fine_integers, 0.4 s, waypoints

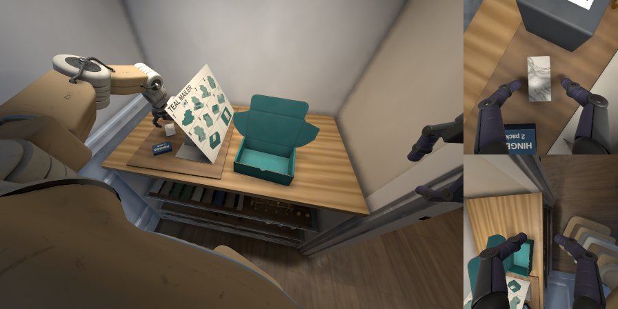R 390 -159 348, 31 -11 -95, -92 -28 -27, 46, tips 0 -32 146, 0 31 147. L 463 664 65, 24 33 -91, 81 -59 0, 68, tips 0 43 146, 0 -42 146. Base. Head 32 49. Camera 85 43 573, 55 34 -76, 52 -85 0
38967,-15855,34816,-23907,18175,-4766,4638,0,-3165,14608,0,3132,14665,46333,66375,6497,-25886,-13146,-5487,6785,0,4280,14608,0,-4165,14644,0,0,0,5523,8576

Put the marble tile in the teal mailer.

39002,-15849,34808,-23911,18177,-4763,4663,0,-3174,14605,0,3186,14684,46870,67059,2635,-25880,-13140,-5511,6820,0,4272,14611,0,-4175,14630,3,7,1,5505,8572
